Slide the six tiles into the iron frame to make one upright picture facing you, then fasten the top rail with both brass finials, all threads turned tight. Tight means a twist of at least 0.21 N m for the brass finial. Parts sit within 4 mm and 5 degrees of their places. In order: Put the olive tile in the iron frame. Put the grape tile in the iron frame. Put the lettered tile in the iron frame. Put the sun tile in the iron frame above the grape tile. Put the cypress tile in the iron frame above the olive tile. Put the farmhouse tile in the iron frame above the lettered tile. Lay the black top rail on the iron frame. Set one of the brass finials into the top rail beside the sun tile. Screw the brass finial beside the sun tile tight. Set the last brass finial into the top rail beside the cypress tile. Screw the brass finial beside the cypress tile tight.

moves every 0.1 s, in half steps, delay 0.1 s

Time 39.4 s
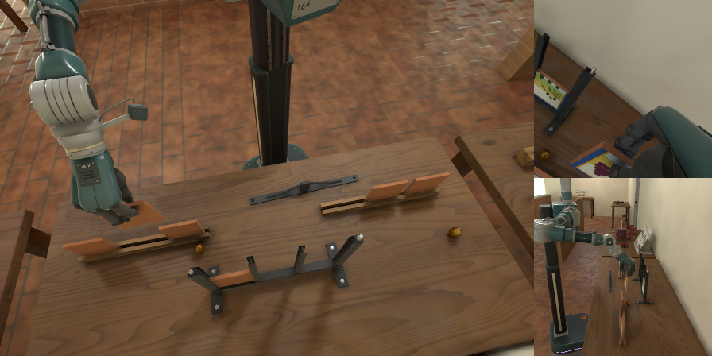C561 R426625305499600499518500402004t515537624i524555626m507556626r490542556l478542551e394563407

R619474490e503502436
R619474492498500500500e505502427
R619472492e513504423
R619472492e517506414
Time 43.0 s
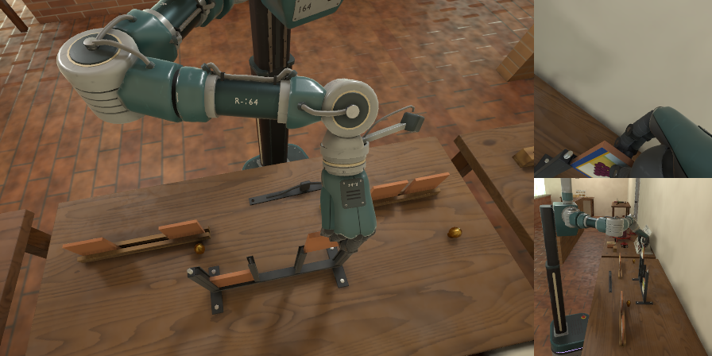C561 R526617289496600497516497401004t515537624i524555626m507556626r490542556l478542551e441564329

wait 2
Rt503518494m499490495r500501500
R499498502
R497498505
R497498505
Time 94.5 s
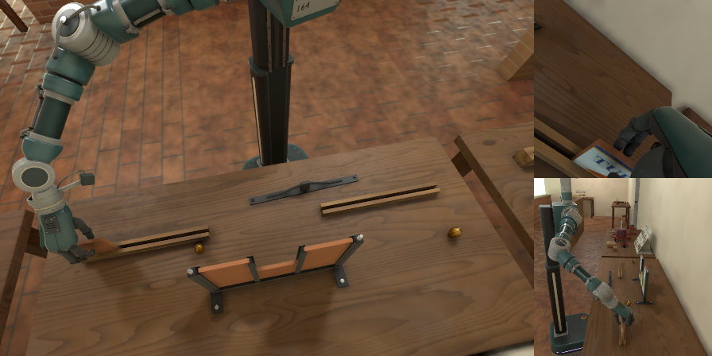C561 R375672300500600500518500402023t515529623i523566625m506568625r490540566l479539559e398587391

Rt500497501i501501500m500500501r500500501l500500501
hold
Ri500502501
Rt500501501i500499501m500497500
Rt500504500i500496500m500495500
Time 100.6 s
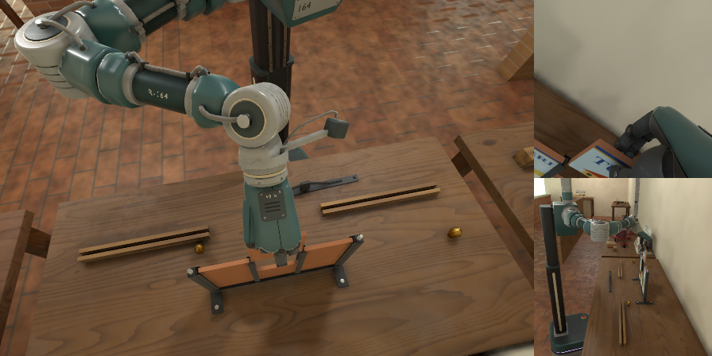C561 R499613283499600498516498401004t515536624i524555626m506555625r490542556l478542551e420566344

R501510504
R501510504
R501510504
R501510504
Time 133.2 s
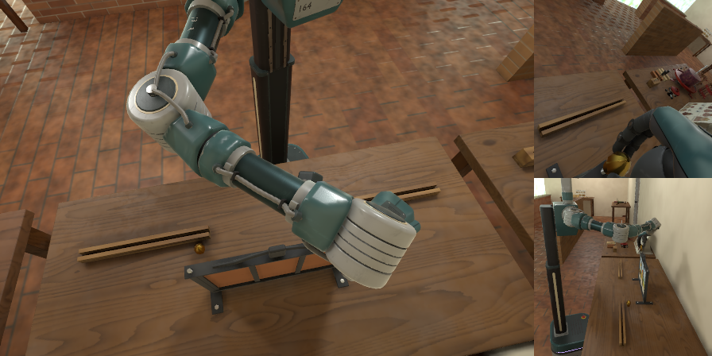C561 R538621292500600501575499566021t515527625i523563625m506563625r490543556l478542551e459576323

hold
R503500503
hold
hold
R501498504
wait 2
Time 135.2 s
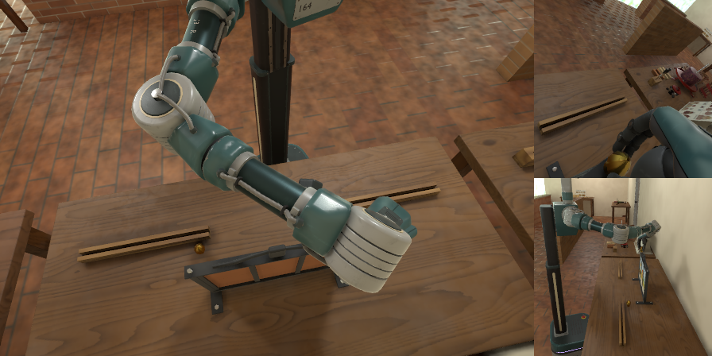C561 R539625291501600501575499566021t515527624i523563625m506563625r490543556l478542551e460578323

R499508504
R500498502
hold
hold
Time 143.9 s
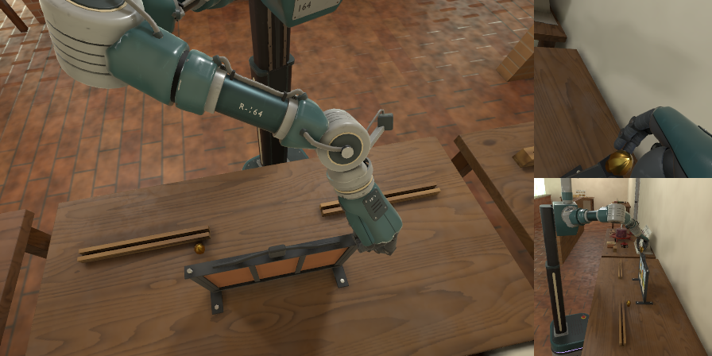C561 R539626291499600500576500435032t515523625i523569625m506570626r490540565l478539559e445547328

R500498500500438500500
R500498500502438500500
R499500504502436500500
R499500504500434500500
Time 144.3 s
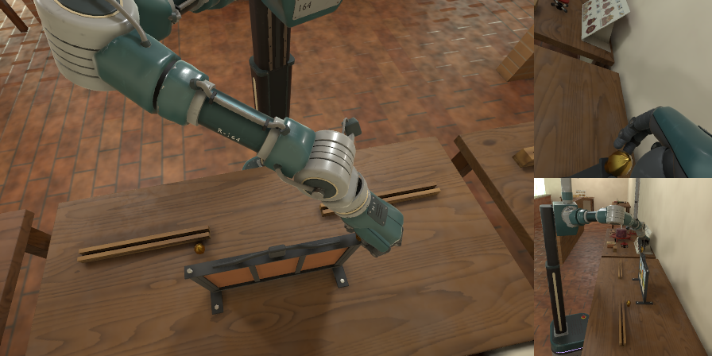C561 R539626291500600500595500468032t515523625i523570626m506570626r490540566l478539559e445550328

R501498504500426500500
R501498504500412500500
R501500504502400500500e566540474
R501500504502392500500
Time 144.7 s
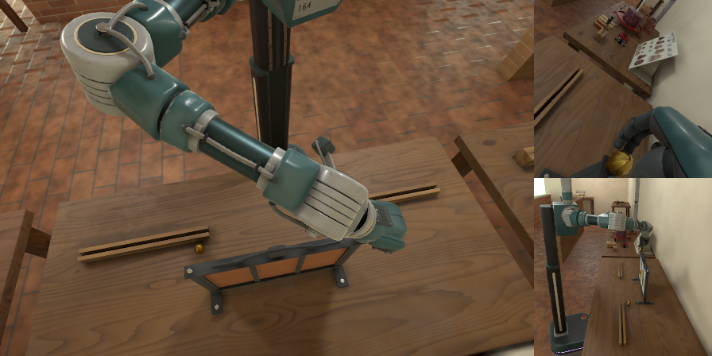C561 R538626291500600500598500519032t515523625i523570626m506570626r490540566l479539560e448559326

R503498503500388500500e605520473
R501498504500386500500
R500498502500386500500e624508485
R499500502500386502500
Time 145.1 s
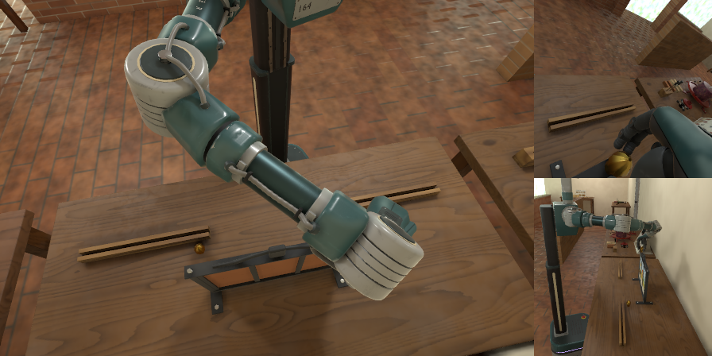C561 R538626291501600500558499582032t515523625i523570626m506570626r490540566l479539560e467564321

R499498502499388502500
R499496502499388502500e600496507
R499496502499392502500
R500496500497404503500
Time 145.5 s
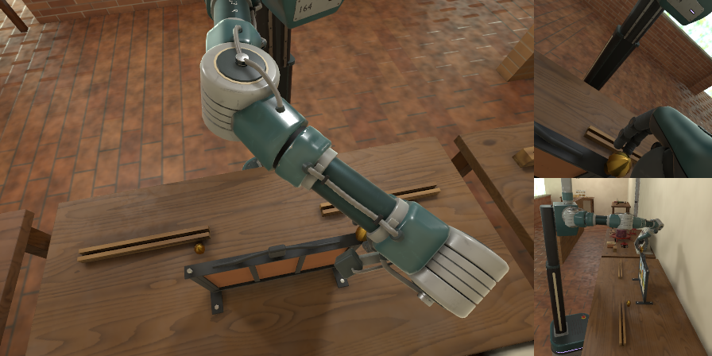C561 R538626291502600502474499597032t515523625i523570626m506570626r490540566l479539560e491564321

R500500500497426503500e541490507
R498498500497460503500
R499498502499486502500
hold
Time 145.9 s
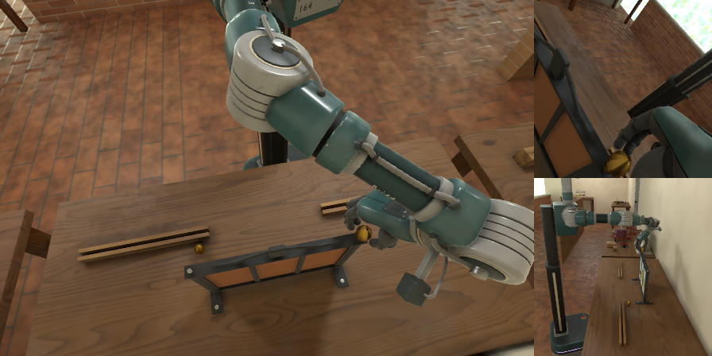C561 R538626291501600501437500578032t515523625i523570626m506570626r490540566l479539560e495562322

hold
R502500501498502500500t500502500i500497500m500498500
R502500501498504500500t500506500i500493500m500494500
R501500504500504500500i500493500
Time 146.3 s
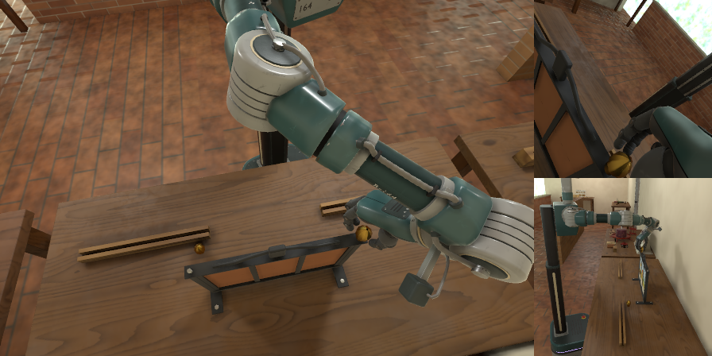C561 R538626291500600500437500578030t515524625i523569626m506569626r490540566l479539560e495562322

R501500504500504500500t500505500i500492500m500494500
R501500504500510500500t500502499i500497499m500498499
R501500504498518500500t501507498i500496498m500497498r500500499l500500499
R501500504500542500500t501513496i499494497m499494497r500500497l501500497
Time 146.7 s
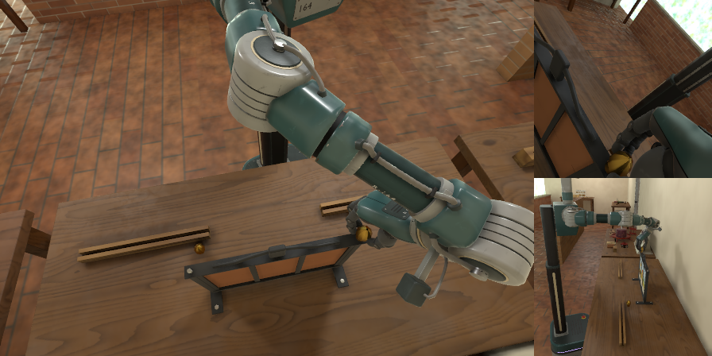C561 R538626291500600501441499581023t515527625i524563626m507565626r490540566l478539559e495563322

R501498504500566500500t502515496i499492498m499493497
R499498504500590500500r500500497l501501497e455508494
R499498506498602500500i498492498r500500497l501501497
R501498506498610500500r500500497
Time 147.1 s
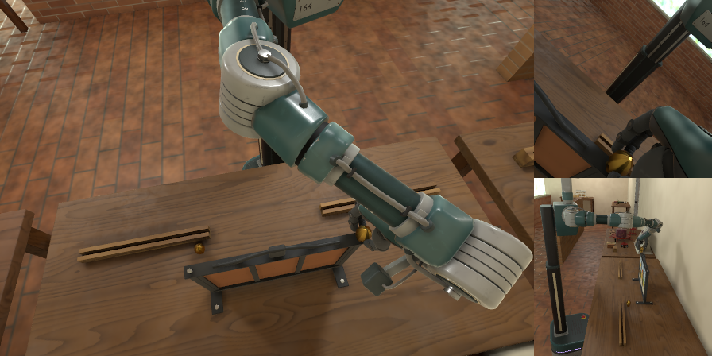C561 R538626291500600501477499597021t515528624i525563626m506565625r490540563l479539556e490564321

R501500504500612498500r500500497l500500498e397500498
R501500504500612498500
R501498504498612499500r500501497l500500498
R503498503498612500500e390490522
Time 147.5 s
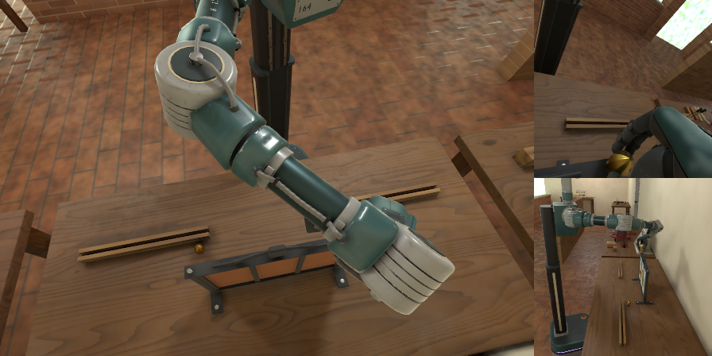C561 R538626291500600500560500580021t515528624i524563626m506565625r490540559l479540553e464564321

R503500503498610499500
R502500501498604499500r499501499l500501499e422472525
R502498501498598499500
R502498501500586498500e461448519
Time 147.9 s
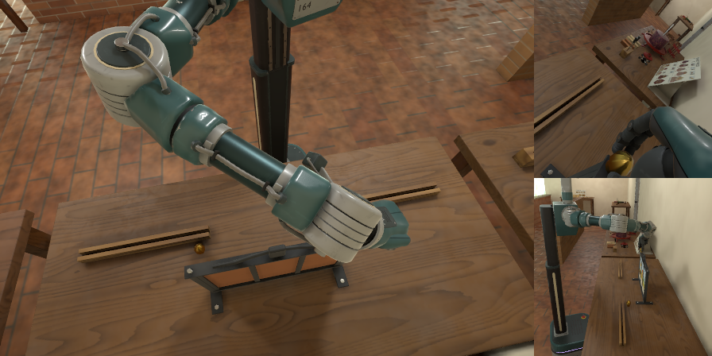C561 R538626291499600500598501519021t515528624i524563626m506564625r490541557l479540552e447558326

R502498501500574498500m500494498r500501499l500501499
R502498501498564500500
R502498501498560500500
R500498502500560500500e497482505
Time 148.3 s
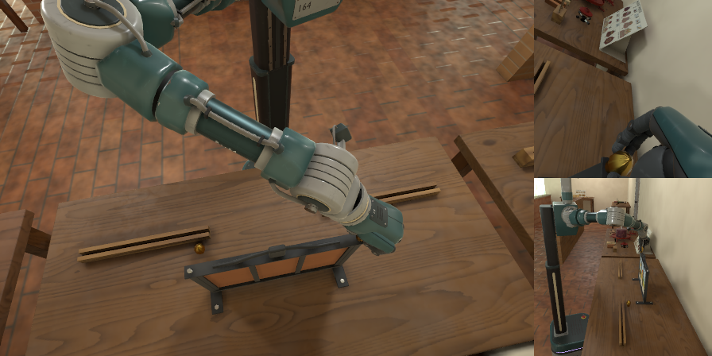C561 R539626291500600500595500469021t515528624i524563626m506564625r490542556l478542551e446547328

R500498502500562500500e494518499
R502498501500564500500e493540496
R502498501498570500500e502548491
R502498501498588500500
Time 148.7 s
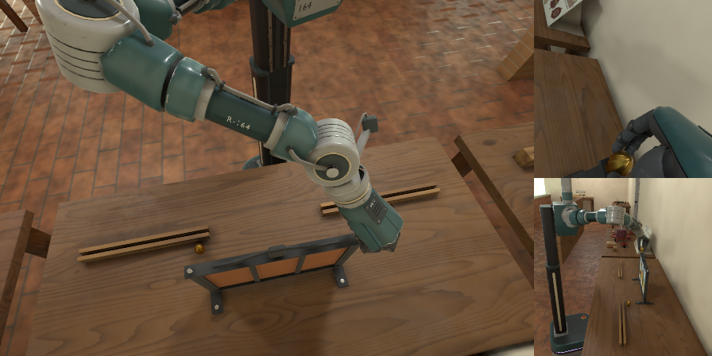C561 R539626291500600501573501432021t515528624i524563626m506564625r490542556l478542551e445553328

R502498500498604500500
R502498500498612499500
R502496500498614500500
R500496500498614500500e599506477
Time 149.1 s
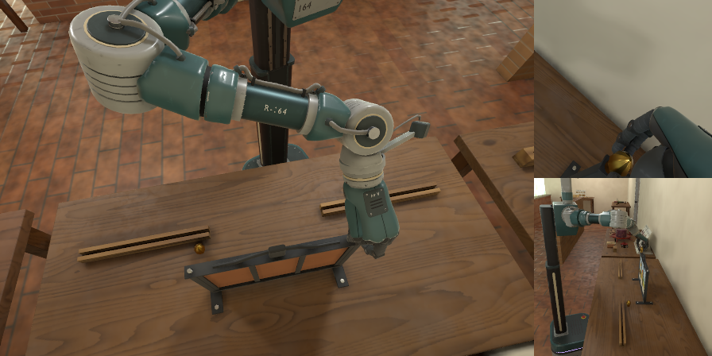C561 R539626291500600500521500402021t515528624i524563626m506564625r490542556l478542551e453556324

R500498500500612502500e601498482
R500496502500612500500
R500496502500612502500e595508494
R499498502500612502500e590498499
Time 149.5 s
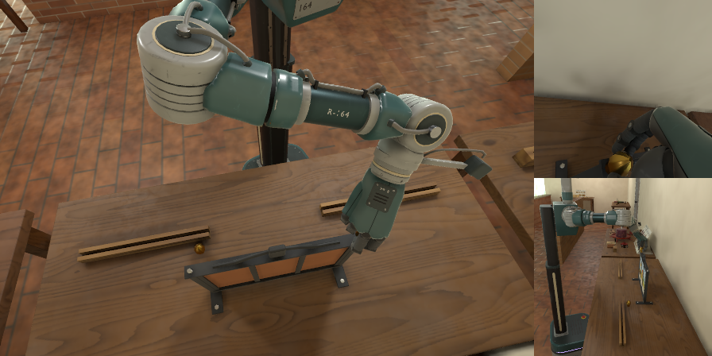C561 R539626291501600500446500416021t514528624i524562626m506564625r490542556l478542551e472557320

R499498502500612502500e592470507
R499496502500614502500e587464512
R499496502500608500500e575474513
R499496502500592500500
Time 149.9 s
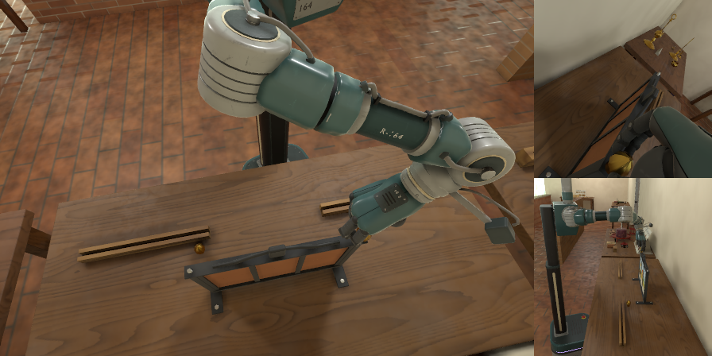C561 R538626291499600500401499487021t514528624i524562626m506564625r490542556l478542551e493552322

R499496504500568500500e532504507
R501496504500536500500
hold
hold
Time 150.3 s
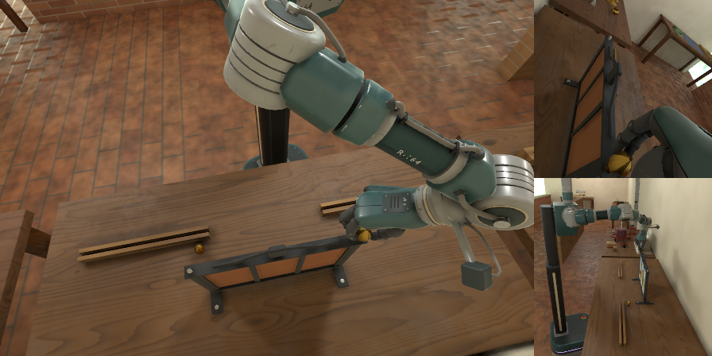C561 R538626291500600501404499527021t514528624i524562626m506565625r490542556l478542551e497553323

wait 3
R501494504
hold
hold
R501494504500496500500t502513497m500495499r500501500
R501494504500488500500t501505499i499497499m500498499
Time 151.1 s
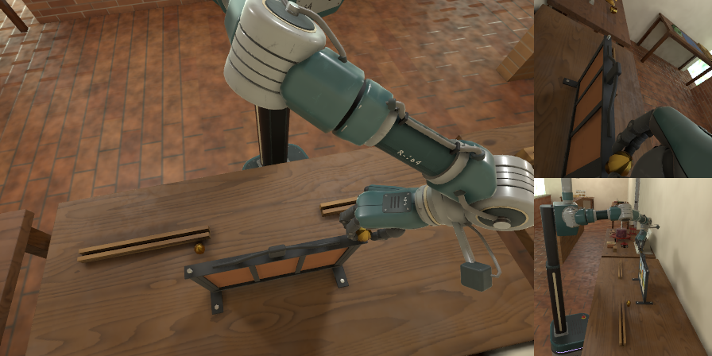C561 R538626291500600501404500527021t514528624i524563626m506565625r490542556l478542551e497553323

R501494504500464500500t500499500i500501500m500500499r500499500
R501494504500436500500m500501500r500499500
R501496504500410500500t499498500i500501500m500502500
R501498504500396500500t499498500i500502500m500502500e459464499
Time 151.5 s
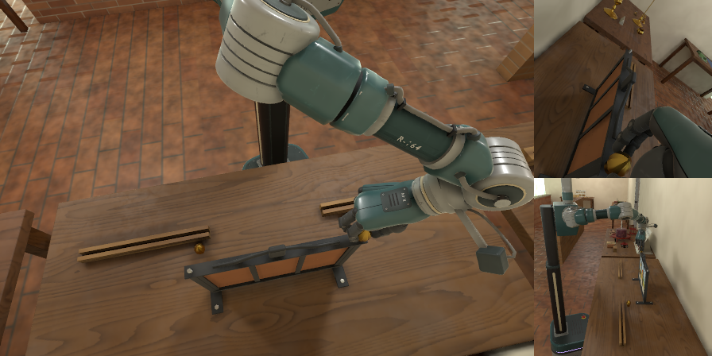C561 R538625291500600501400500496024t515526624i524565626m506566625r490542556l478542551e495550323

R500500502500388500500t499496500i500504500m500504500
R503500503500388500500t500497500m500503500e437464503
R501502504500388500500t500499500i500504500r500498503l500499501e420484500
R503498503500388500500t501500500i500502499r500499506l500498505e405502500
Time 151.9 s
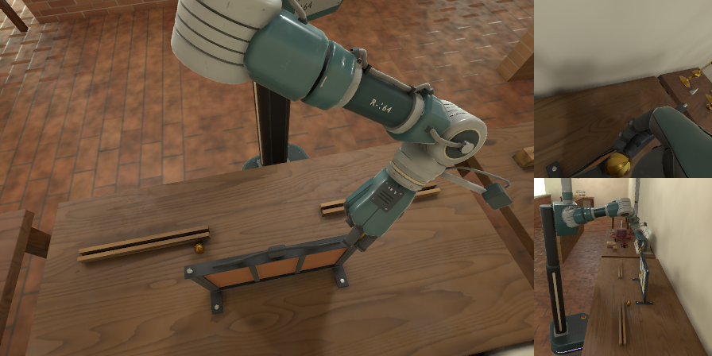C561 R539626291500600500432500427031t514523624i524569626m506570625r490542556l478542551e484543323

R501498504500388500500r500499505l500499504
R501498506500388500500r500500503l501499506e387524508
R501500506500388498500r500500502
R501500504501390498500r500500502l501499504
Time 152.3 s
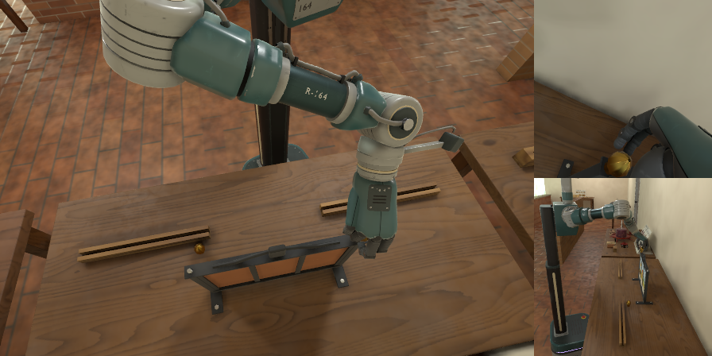C561 R539626291499600500504500400032t515523624i524570625m506570625r490540562l479540557e464544323

R499500502502398500500r500500502l500500502
R499500502500408500500r500500502l500500501e445500519
R500500502501418498500r500500502
R500498502501428498500
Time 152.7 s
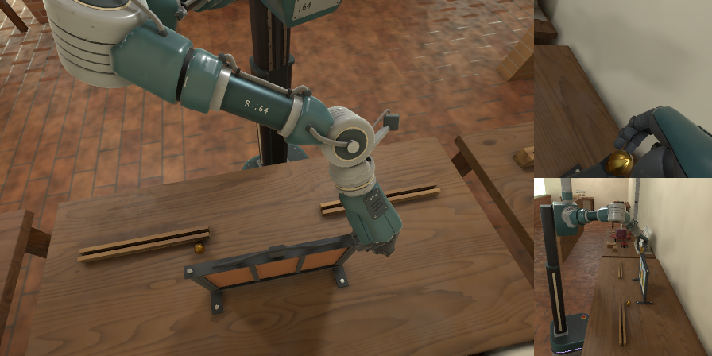C561 R539626292499600500572501431032t515523624i524570625m506570625r490540565l479539559e447546328

R500498500501438498500
R500500500500440500500e486524501
R500500500500438500500
R499500502500436500500
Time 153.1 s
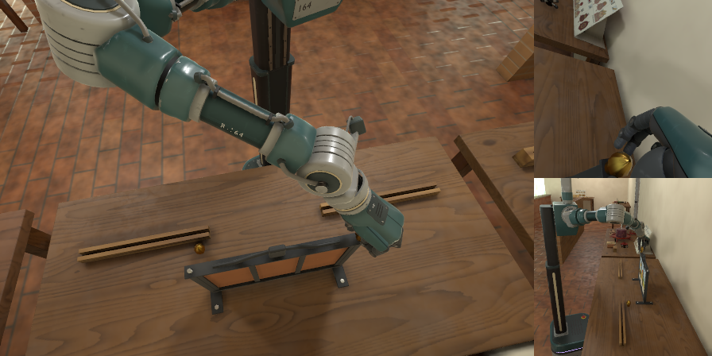C561 R539626291499600500595501468032t515523624i524570625m506570625r490540566l479539559e445550328

R501498504500434498500
R501498506502428500500
R501498504502414500500
R501500504500402500500e564534475
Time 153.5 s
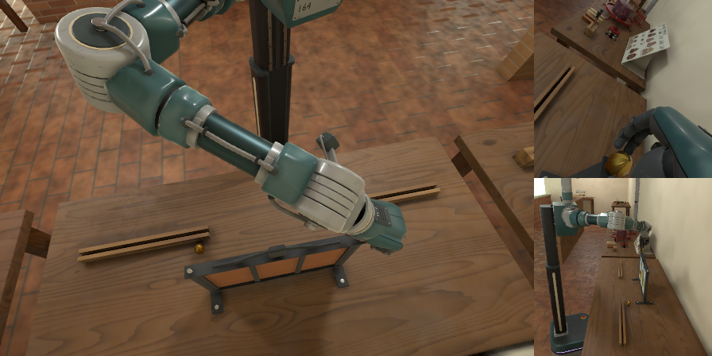C561 R538625291500600500598500518032t515523624i524570625m506570625r490540566l479539559e448559326

R500500502500392500500
R500498502500388500500
R501500504500386500500e612518480
R499500504500386500500
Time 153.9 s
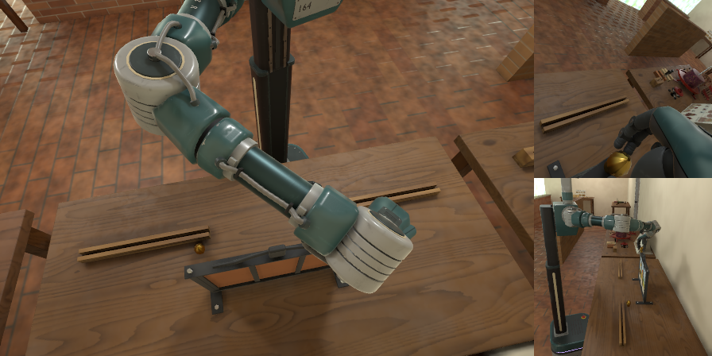C561 R539626291501600500559499581032t515523624i524570625m506570625r490540566l479539559e466564321

R499498502500386502500
R499498502499388504500e617498501
R500498502499388502500
R500496502497390503500
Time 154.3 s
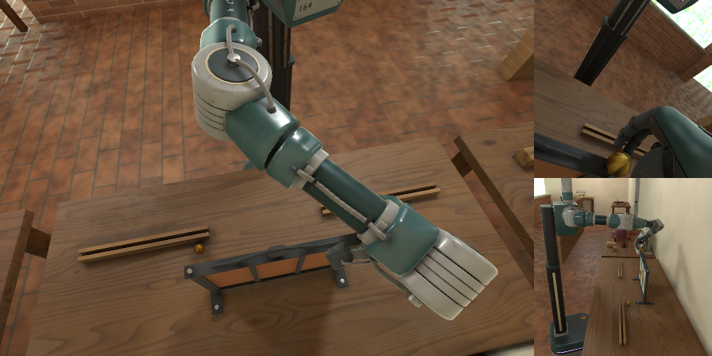C561 R539626291501600501495499600032t515523624i524570625m506570625r490540566l479539559e483565320

R499498502499404502500
R498496500497424503500
R498498500497456503500
Re519490502
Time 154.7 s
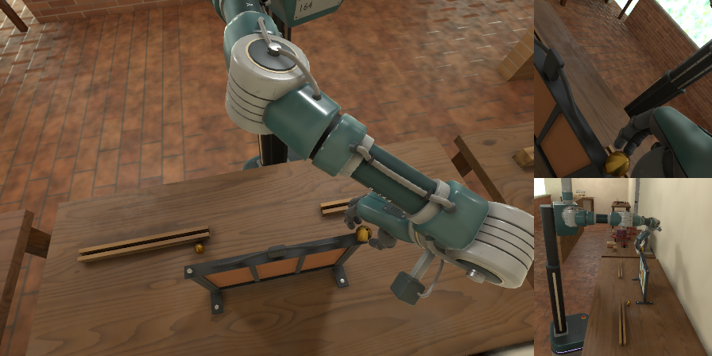C561 R538626291501600501438500579032t515523624i524570625m506570625r490540566l479539559e494563321

R500498500499498502500
R500498502
hold
hold
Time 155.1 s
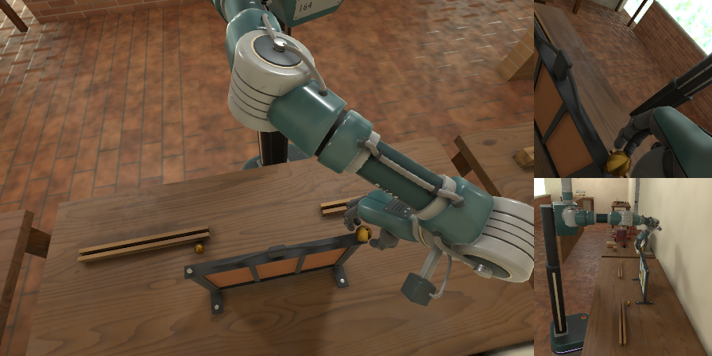C561 R538626291500600500436500577032t515523624i524570625m506570625r490540566l479539559e495562322

hold
R499502502
hold
R499500504
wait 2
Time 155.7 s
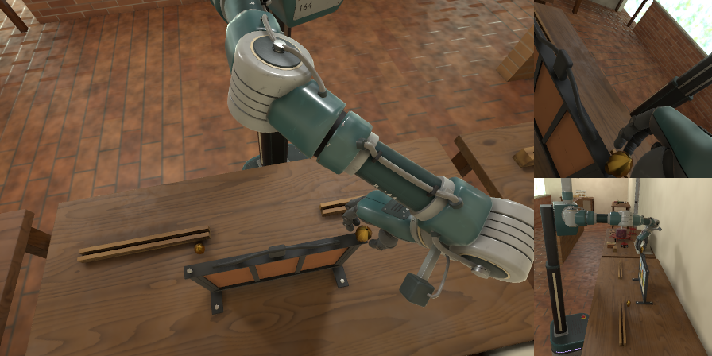C561 R538626291500600500436500577032t515523624i524570625m506570625r490540566l479539559e495562322

Rm500499500
R501500504500502500500t500505500i500496500m500495500
R501500504500504500500
R501500504500504500500t500505500i500496500m500495500
R501500504500504500500t500499500i500496500m500495500
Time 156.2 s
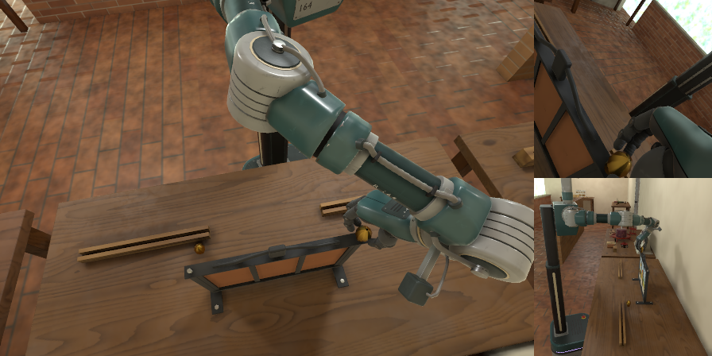C561 R538626291500600500438500578025t515526625i524567625m506566625r490540566l479539559e495563322

R499500504500508500500i500496500m500499500
R499500504500518500500i500496500
R500500502500542500500t500501500i500501500m500499499e494504499
R500500502498566500500t501507499i499499500m500496499
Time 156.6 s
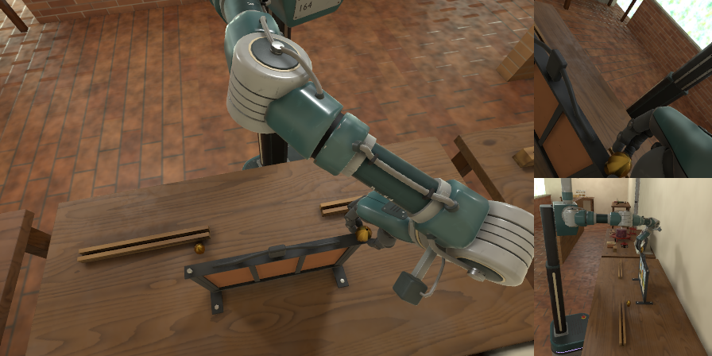C561 R538626291500600501445499584024t515524625i524563625m506565626r490540566l479539559e494563321

R501498504498590500500t501512498i499496499m500494498r500500497l500500497
R499498506498604499500t501511497m500493497l501500497
R499500504500610498500r500500497e412502492
R501498504500610498500t501510497i499495498m500493497r500500497l501501498
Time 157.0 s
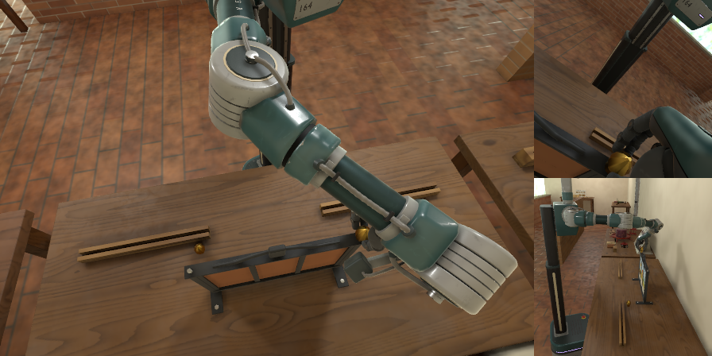C561 R538626291500600500506500600021t515527624i524563625m506564625r490540563l479539557e480565320

R501498504500612500500t501512497m500492497l500500498
R501498504500612498500t501513497i499494498r500500497l500500498e386494513
R501498504498612499500r500500497l500500498
R501498504498610499500l500501498
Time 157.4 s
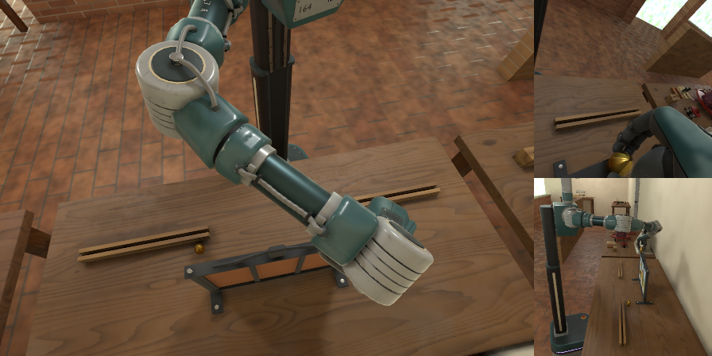C561 R538626291500600501567500574021t515528624i524563625m506564625r490540560l479539555e464564321

R501498504498606499500t502513497r500501498l500501498e420474525
R501498504498598499500
R503498503498586499500e459452520
R501498504498572500500m499491497r499501499l500501499
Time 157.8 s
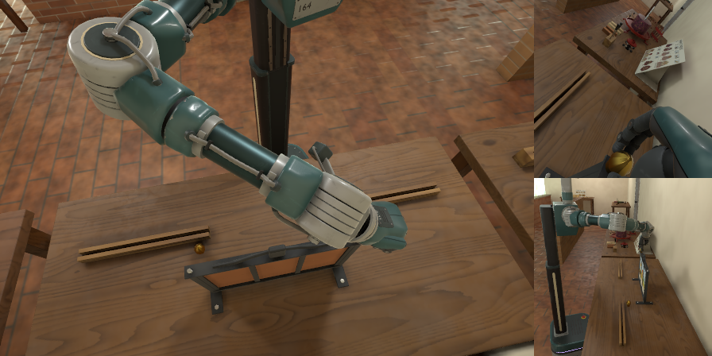C561 R539626291500600500599500510021t515528624i524563625m506564625r491541558l479541552e447558326

R501498504498562500500e500444508
R501498504498558500500t501512497l500501499
R501498504500558500500t501511497i499495499m500492497r500501499e503476503
R501498504500560500500t501508498i499496499m500494498e496514499
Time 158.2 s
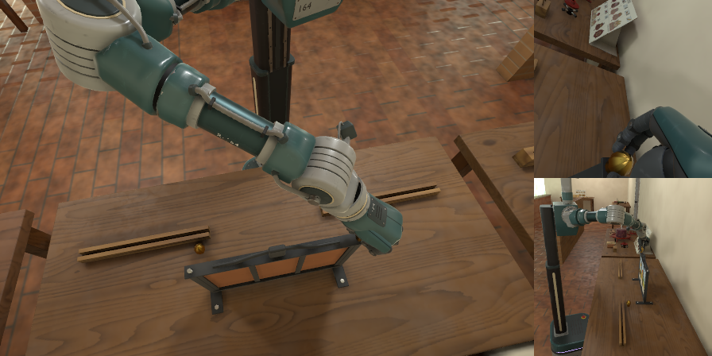C561 R539626291500600500593500464021t515528624i524563625m506564625r490542557l478542551e446547328

R501498504500562500500t501509498m500493498r500501499e495538495
R501498504498566500500t501511497m500492497e498546492
R500498502498584500500t501512497i499494499e517548486
R500498502500602500500t501513496i499494498m500491496r500501500
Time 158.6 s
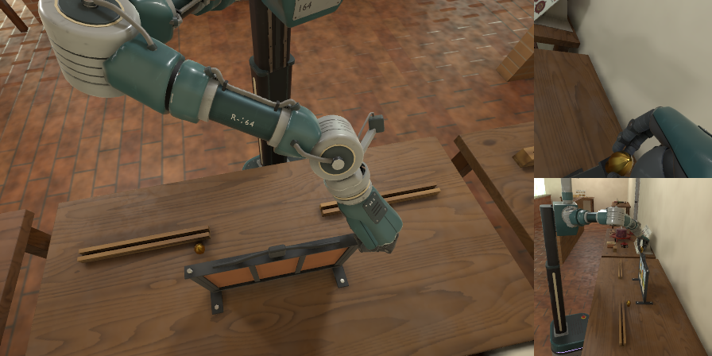C561 R539626291500600500571500429021t515528624i523563625m506564626r490542556l478542551e445552328

R502498501500612500500e574510474
R500496502498612500500
R500496502498612500500
R500496502500612502500e600500480
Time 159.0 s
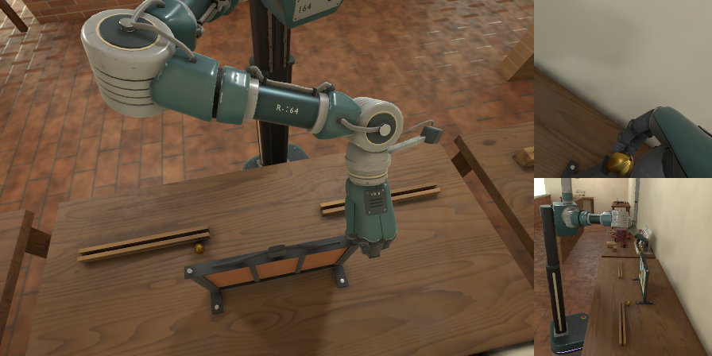C561 R539627291501600500496500400021t515528624i523563625m506564625r490543556l478542551e461557322

R500496502500614502500e602498486
R500496502500614502500
R499496504500612502500e588506498
R499496504500612502500e590478506
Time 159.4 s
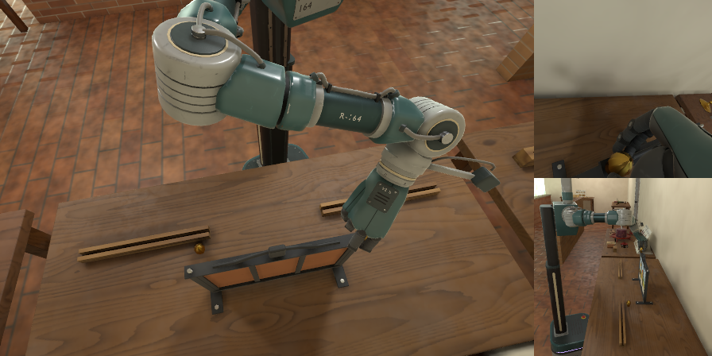C561 R539627291500600500434500425021t514527624i523563625m506564625r490543556l478542551e476557320

R499496504500612502500e585466511
R499496504498608500500e575472513
R499494504498594500500e556492509
R499494504500574500500e539500507
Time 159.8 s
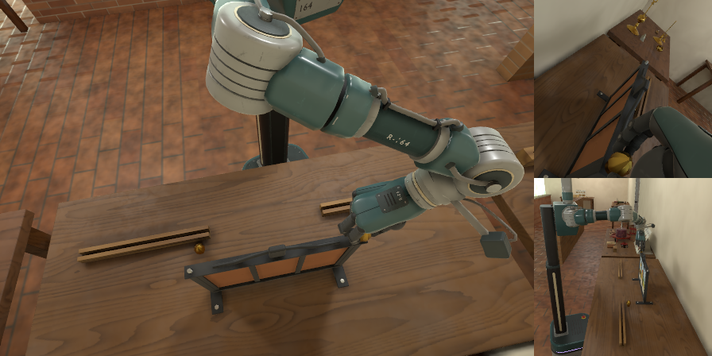C561 R538627291500600500400500493021t515527624i523563625m506564625r490543556l478542551e492553322

R501496504500542500500
R501494504500516500500t501509498i500497499m500494498
hold
hold
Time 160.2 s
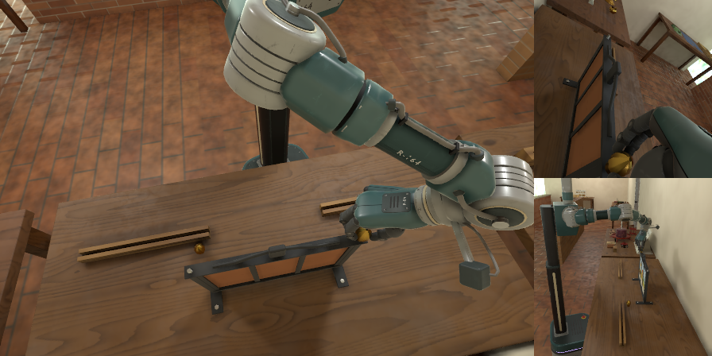C561 R538627291500600500404500528021t515527624i524563625m506564626r490543556l478542551e497553323

hold
hold
hold
R501494504
R501492504
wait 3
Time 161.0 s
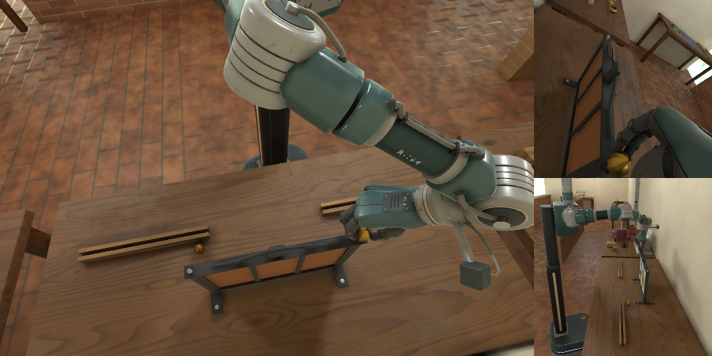C561 R538626291500600500404499527021t515527624i524563625m506564626r490543556l478542551e497552323

R501496504500496500500t501506499i500498500m500495498
R501496504500486500500t500502500i500499500m500499500
R501496504500462500500t500499500i500501500m500501500
R500496502500436500500t499499500i500501500m500502500
R502498501500410500500t499498500i500502500m500502500e473468500
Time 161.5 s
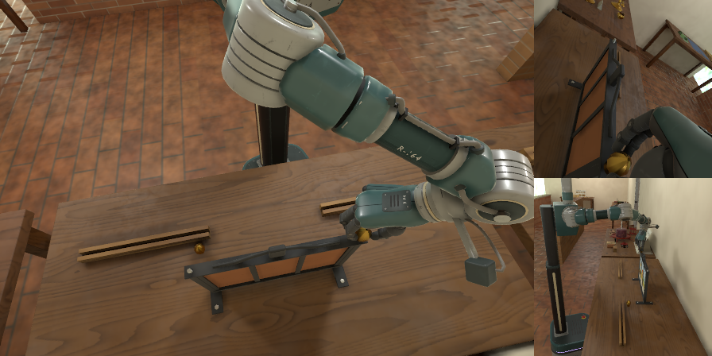C561 R538626291500600501401500516023t516526624i524564625m506565626r490543556l478542551e496551323

R502500501500396500500t500497500i500502500m500502500
R501498504500390500500i500503500m500503500
R501498504500388500500t500499500e436470501
R501500504500388500500i500502500m500503500r500498503l501498502e418488499
